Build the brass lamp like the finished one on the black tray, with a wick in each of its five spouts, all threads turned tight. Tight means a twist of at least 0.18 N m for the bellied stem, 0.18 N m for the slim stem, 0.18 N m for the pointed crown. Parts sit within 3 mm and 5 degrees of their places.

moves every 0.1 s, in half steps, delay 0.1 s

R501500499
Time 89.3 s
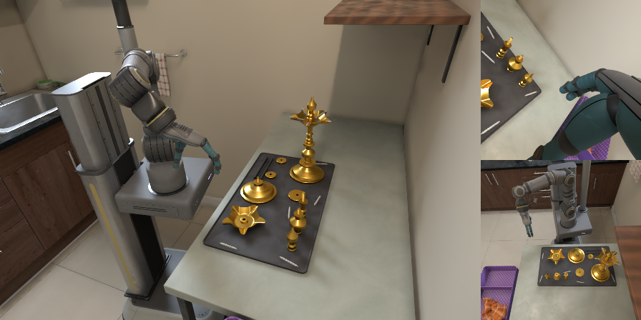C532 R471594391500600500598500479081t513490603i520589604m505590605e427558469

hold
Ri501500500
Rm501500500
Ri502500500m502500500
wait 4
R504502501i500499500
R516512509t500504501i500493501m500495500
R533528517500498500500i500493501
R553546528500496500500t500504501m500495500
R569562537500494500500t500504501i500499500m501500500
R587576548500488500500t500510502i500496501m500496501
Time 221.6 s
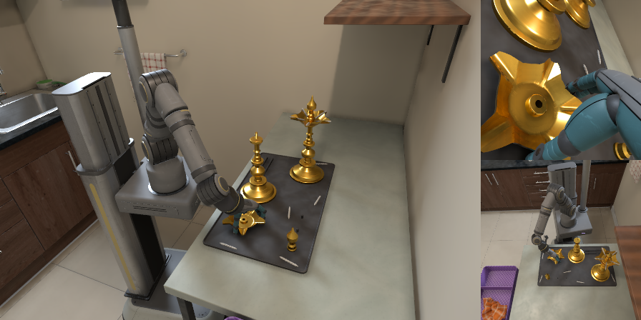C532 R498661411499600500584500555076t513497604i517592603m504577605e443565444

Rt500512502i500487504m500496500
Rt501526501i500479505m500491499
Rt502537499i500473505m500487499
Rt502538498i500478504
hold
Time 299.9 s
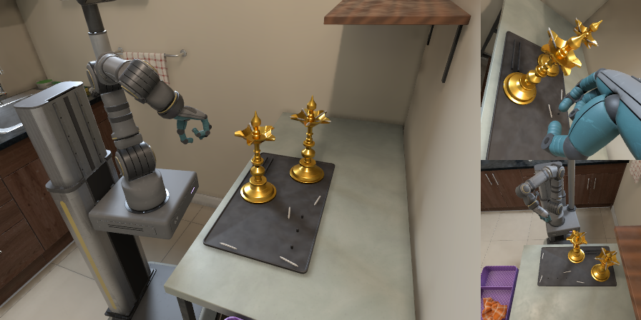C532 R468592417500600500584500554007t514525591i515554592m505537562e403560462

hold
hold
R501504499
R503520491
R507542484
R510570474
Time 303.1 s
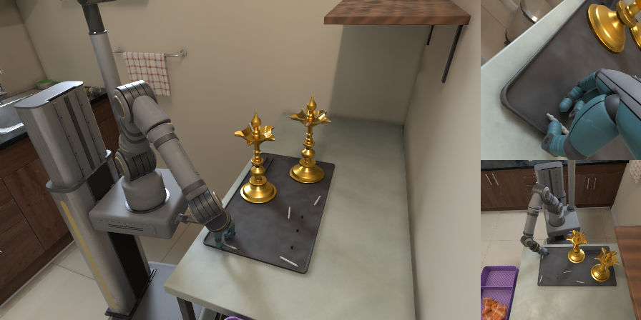C532 R480664395492599485546517587007t514526591i515553591m505537562e433566424

Ri500496501
Rt500503500i500495500
Ri500495500
Rt500502500i501495500
Rt500503500i501495500
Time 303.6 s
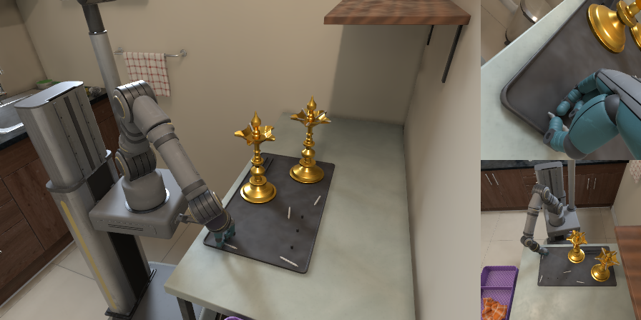C532 R480664395492599485546517587000t515530591i515547592m505537563e433566424

Rt500504500i501495500
Rt500504500i500499500
Rt500501498i500498498m500500499
Rt501504497i501496497m500500497
Ri501495497
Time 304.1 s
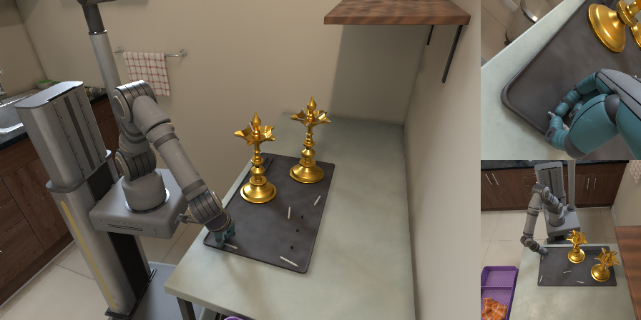C532 R480664395492599485546517587000t515531591i516545592m505537562e433566424

Rt501505497m500500497
Rm500500497
hold
Rm500500497
hold
hold
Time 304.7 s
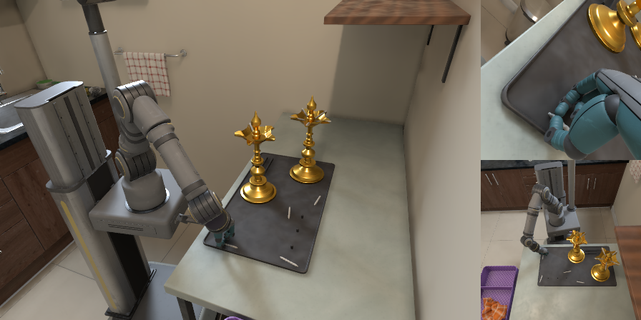C532 R480664395492599485546517587000t515531590i516545592m506537556e433566424

R500486500m500500498
R500470503
R502444513
R501422525500502500500m500501498
R502396545
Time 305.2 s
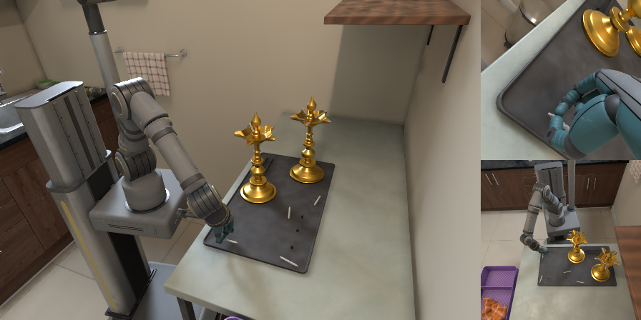C532 R480659396492599485546517587000t515531590i516545592m506537554e432565426

R499376562500504500500
R498364578501504501500
R499360586503502503500
R500360593507496507500
R502360598515490511500
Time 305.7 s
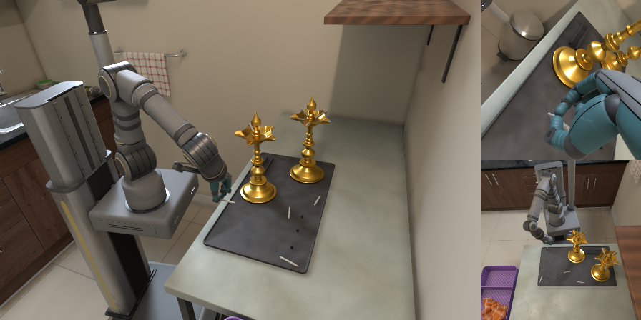C532 R480629413491599485547517587000t515531590i516545592m506538553e417558444

R506364604519482515500
R511370609522476518500
R522382614523470522500
R534396619523466525500
R551432616522466526500
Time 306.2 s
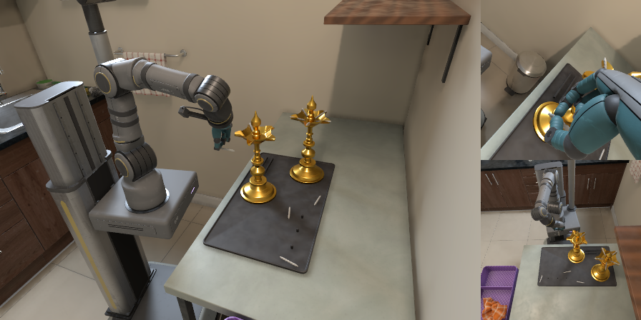C532 R482603436480598496530510595000t515531590i516545592m506538553e417558446

R560470606521468525500
R558508579516474521500
R546530551513482515500
R526530525509490508500
hold
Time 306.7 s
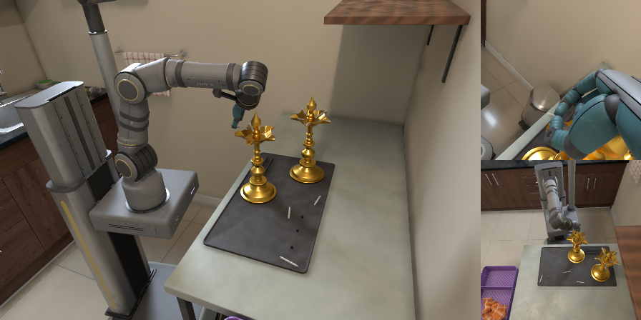C532 R491601452466594501512503599000t515531590i516545592m506538553e430560441

hold
hold
hold
R503512497499498499500
R503524494
R501524496
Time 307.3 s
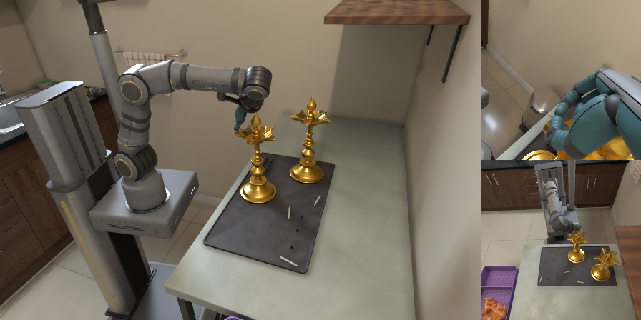C532 R492604452466594502511502599000t515531590i516545592m506538553e432561440

hold
R500504497501500499500
hold
hold
hold
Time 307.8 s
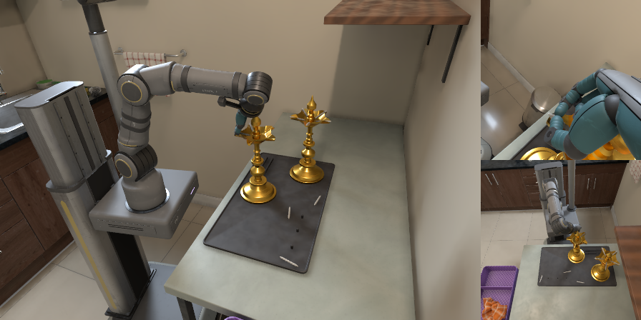C532 R492606452467594502510502599000t515531590i516545592m506538553e432561440

Rt500502499i500497499
R501498499t500499500i500499500
Ri500501500
Rt500498500i500502500
Rt500497500i500504500
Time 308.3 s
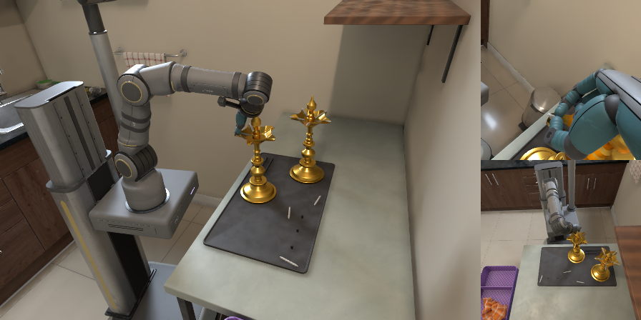C532 R493606452467594502510502599000t515531591i516544592m506538553e432561440

Rt500492501i499510500m500499504
Rt499488500i498514499m500498506
Ri498514499m500498506
Rt499492501i498509500m500500505
Rt499496500m500501504
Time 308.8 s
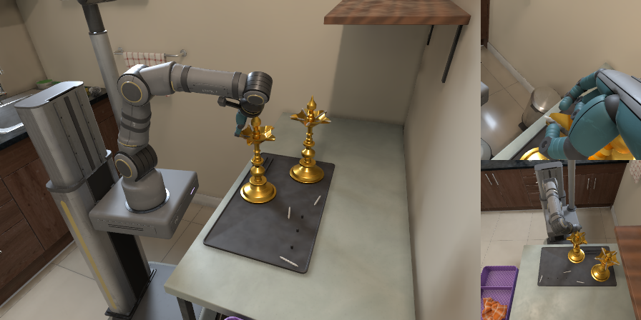C532 R493606452467594502510502599016t514519591i514560591m506536559e432561440

hold
hold
hold
hold
R500488500
R500470500500504500500
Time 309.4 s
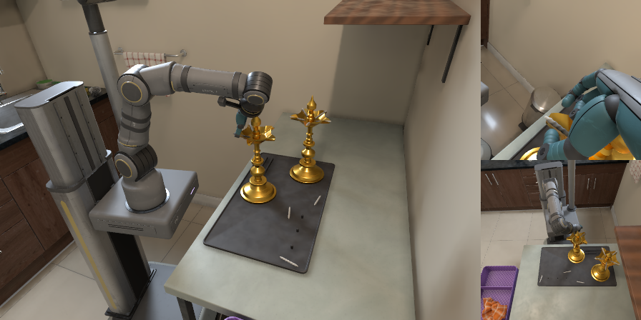C532 R493606452467594502510502599021t513516591i514562592m506537562e432561440

R498446496498516496500
R497428489498538487500
R494422478495560482500
R492430468492580476500
R493444458489592476500
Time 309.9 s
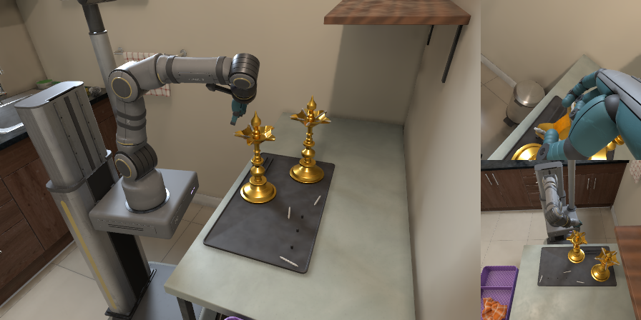C532 R492593450477597508539502592021t513516591i514562592m506537562e422558444

R497460451486596476500
R501476443484598479500
R508490439481598482500
R519504430481598488500
R537518420483594492500e480506539
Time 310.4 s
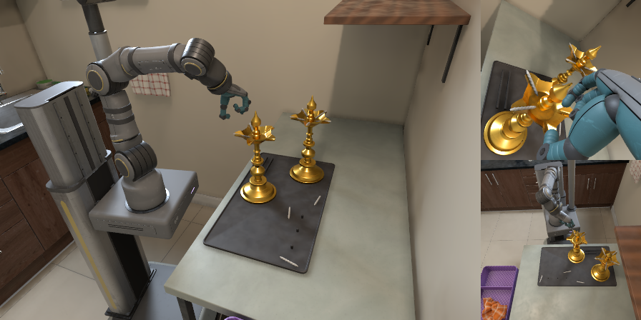C532 R493588439495600506586501550021t513516591i514562592m506537562e407558454

R565536410486586495500
R593552406491574497500
R619564411496560499500
R635570423499544499500
R645576441499528499500
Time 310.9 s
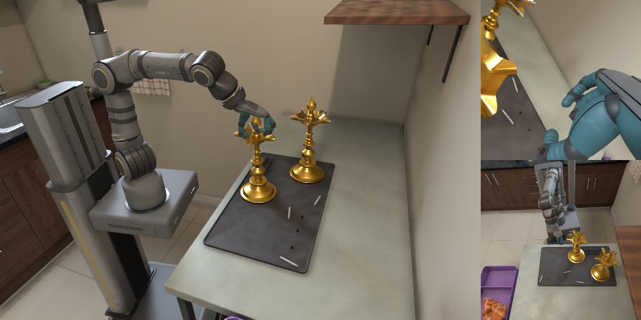C532 R512598420499600500600501493021t513516591i514562592m506537562e415557450

R648580455500512497500
R649588470500494497500
R647596484499478499500
R636610501500462500500
R620624521500448500500
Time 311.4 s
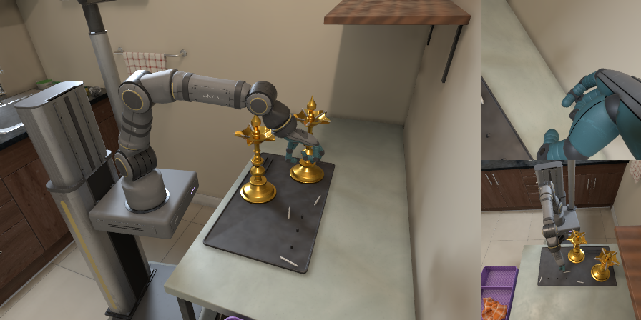C532 R539613413500600500600500493021t513516591i514562592m506537562e435563433

R592636542500438500500
R562644563499434499500
R532640577500436497500
R508628579500446497500
R494606568501460499500
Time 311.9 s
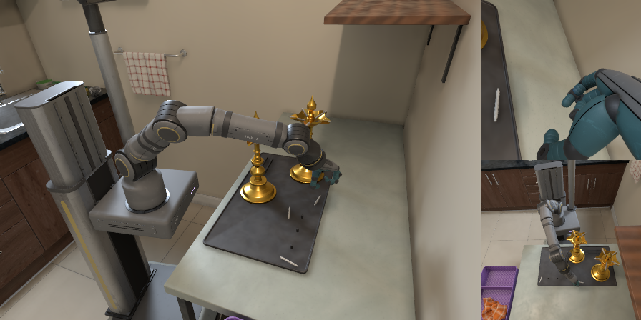C532 R555644426500600500592500539021t513516591i514562592m506537562e455582421

R488584554500474500500
R488558536
R492532517500494500500
hold
hold
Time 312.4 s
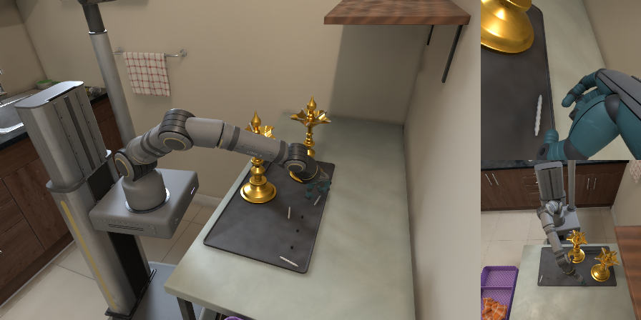C532 R553656433500600500587500549021t513516591i514562592m506537562e457585419

hold
R499520499
R500538497
R500552497
R500548497503500500500
R499532499
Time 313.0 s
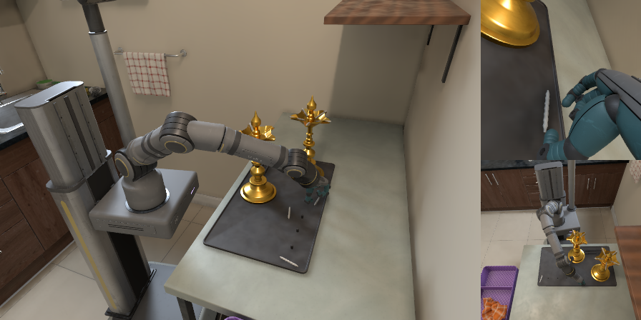C532 R553661433500600500587500549021t513516591i514562592m506537562e458587419

hold
hold
hold
Rt501505500i501495500
hold
hold
